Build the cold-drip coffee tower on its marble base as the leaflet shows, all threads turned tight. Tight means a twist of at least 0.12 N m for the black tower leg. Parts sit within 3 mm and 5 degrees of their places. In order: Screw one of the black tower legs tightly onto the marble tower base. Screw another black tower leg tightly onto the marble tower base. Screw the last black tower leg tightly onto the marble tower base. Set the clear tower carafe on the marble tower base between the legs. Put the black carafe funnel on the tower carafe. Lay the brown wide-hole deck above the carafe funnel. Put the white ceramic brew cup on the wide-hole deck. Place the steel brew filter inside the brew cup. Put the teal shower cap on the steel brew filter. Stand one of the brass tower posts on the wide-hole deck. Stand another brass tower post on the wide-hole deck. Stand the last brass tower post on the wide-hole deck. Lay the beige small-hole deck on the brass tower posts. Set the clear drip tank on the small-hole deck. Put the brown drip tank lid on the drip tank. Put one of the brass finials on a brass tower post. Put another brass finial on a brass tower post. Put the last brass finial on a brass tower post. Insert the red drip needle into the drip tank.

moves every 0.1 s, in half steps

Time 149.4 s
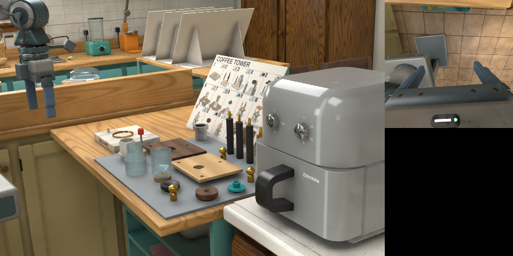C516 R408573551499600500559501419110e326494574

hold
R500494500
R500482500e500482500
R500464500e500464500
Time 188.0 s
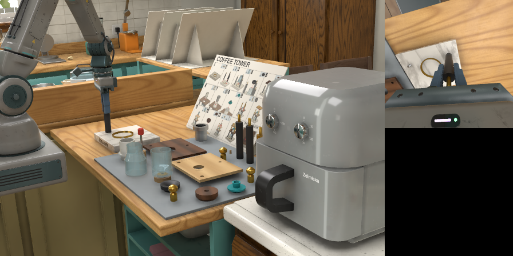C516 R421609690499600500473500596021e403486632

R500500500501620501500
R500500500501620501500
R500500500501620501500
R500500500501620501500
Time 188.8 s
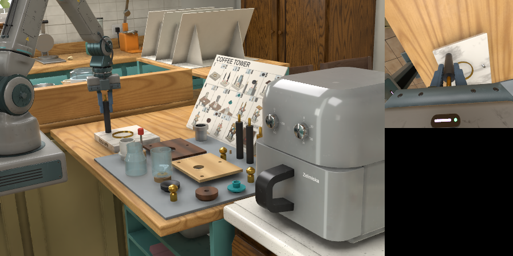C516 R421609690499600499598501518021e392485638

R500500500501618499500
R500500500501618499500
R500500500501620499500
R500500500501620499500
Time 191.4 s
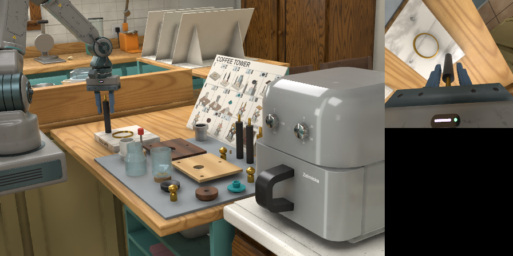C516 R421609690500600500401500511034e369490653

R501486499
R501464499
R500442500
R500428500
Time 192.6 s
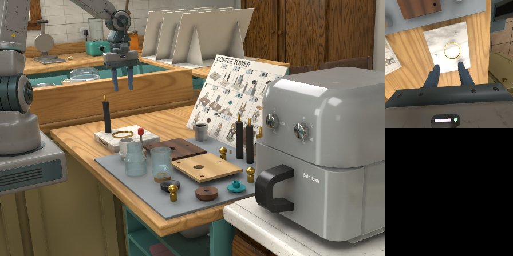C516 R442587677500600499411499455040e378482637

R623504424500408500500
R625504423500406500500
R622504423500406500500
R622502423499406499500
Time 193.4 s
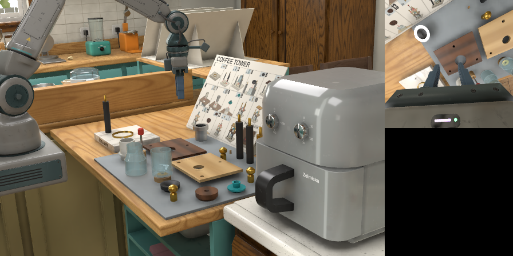C516 R492589646499600500520500402040e412490634

R623504424499406499500e593546473
R622504423500404500500e594552463
R622502423500406500500
R618502427500408500500
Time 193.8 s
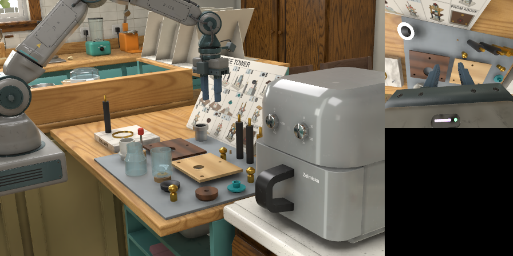C516 R516590631499600500576500435040e431501627

R604504436500418497500
R584506448500432497500
R559512465500454497500
R535524481500474500500
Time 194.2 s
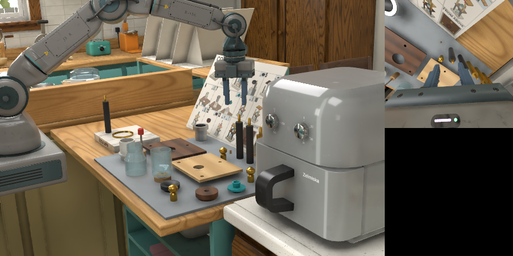C516 R532592622500600500596500471040e445513618

R517526491500488500500
hold
hold
hold
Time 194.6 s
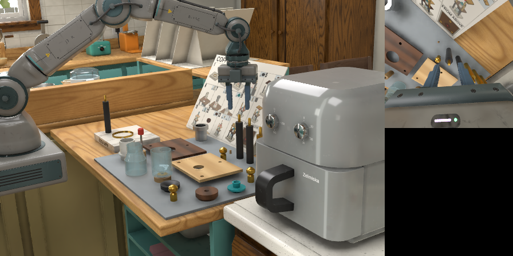C516 R533594621500600500597500474040e447516617

R500500500
R500504500
R499524499
R499546499
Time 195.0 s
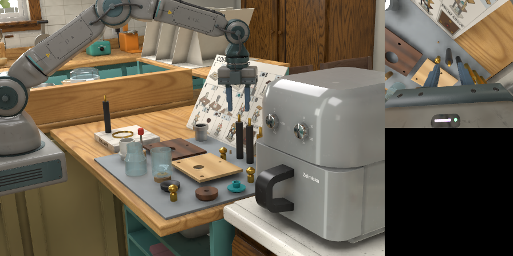C516 R533597621500600500597500474040e447516617

R499570499
R500580500
R500576500
R500558500
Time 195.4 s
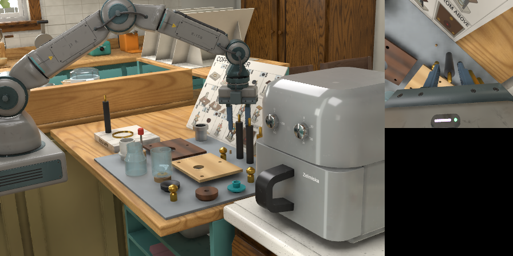C516 R533612621500600500597500474040e450521618

R500532500
hold
hold
R500500500500500500460
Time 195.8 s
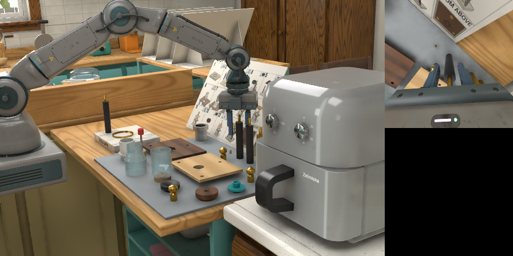C516 R533615621500600500597500474040e451522618

hold
hold
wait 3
R499478499
R499454499
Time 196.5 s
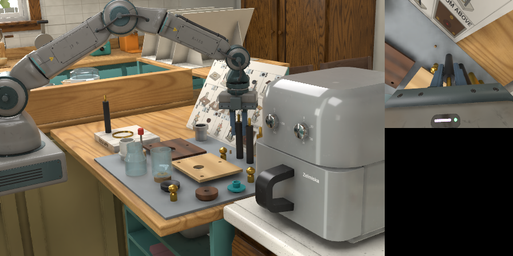C516 R533614621500600500597500474021e451522618

R499430499
R500424500
R497426503
R490432507500498500500
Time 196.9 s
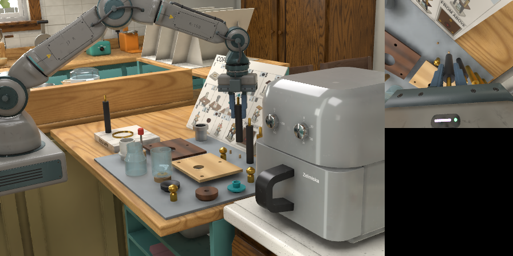C516 R533599621500600500597500474021e448516617

R473452519500490500500e472464515
R455472535500480500500e462458522
R434490556500470500500e448448525
R415496571499464501500e438440524
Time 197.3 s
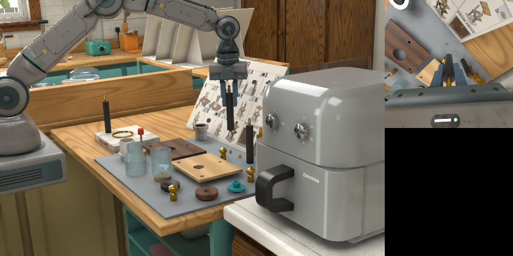C516 R525593627500600500599500486021e440508620

R400496581499458501500
R394498587500454500500
R393500588500454500500
R393500588500454500500
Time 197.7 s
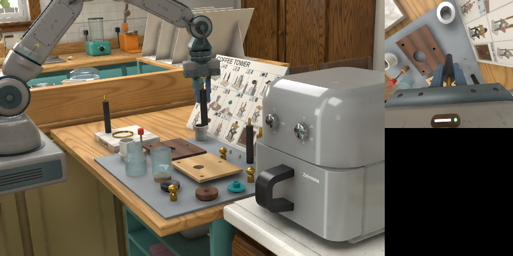C516 R504593644501600500599499517021e426496624

R393498588499454501500
R391498590499454501500
R391498590501454501500
R393500588501454501500
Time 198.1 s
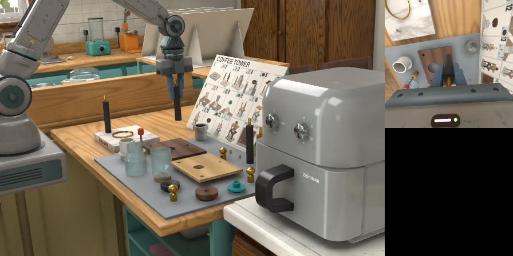C516 R482592662501600500588499547021e414489627

R391500587500456500500
R394500587500456500500
R400500581500460500500
R414502572499466501500
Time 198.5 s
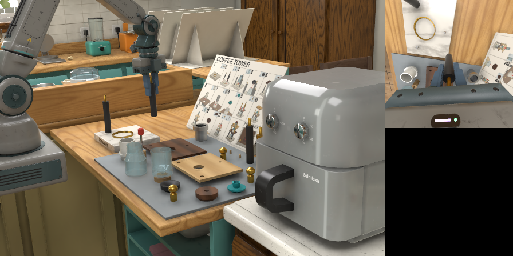C516 R461592679501600500570499571021e406486629

R434512553499472501500
R455522538501476501500
R475532520501486501500e499508518
R489536509
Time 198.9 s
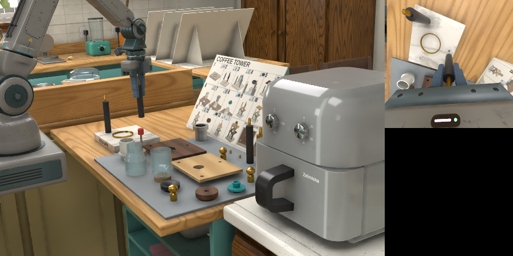C516 R451596688500600500557500582021e404486633

R497526503
hold
hold
hold
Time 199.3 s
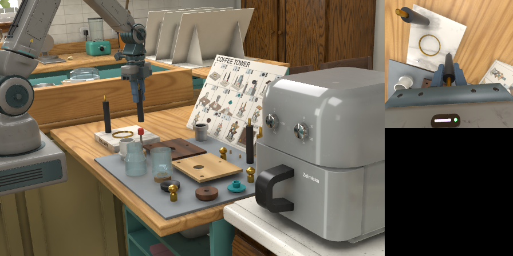C516 R451600688500600500558500582021e405487634

hold
R500502500
R499506501
R499510504
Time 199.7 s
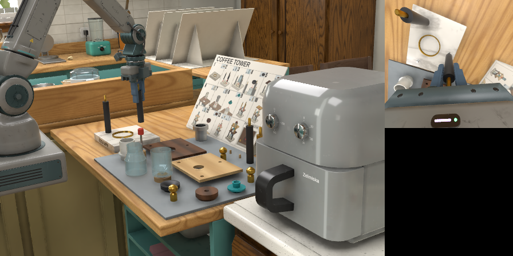C516 R451600688500600500558500582021e405487635

R500512503
R500512500
R500512500
R500512500
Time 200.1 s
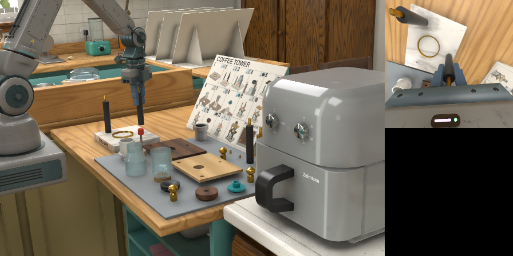C516 R451603688500600500558500582021e406488636

R500512500
R500512500
R500510500
R500510500
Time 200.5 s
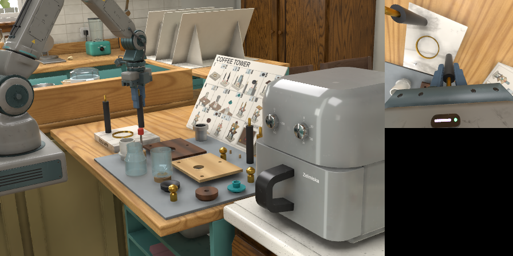C516 R451605689500600500558500582021e407489637

R500512500
R500510500
R500508500
R500504500
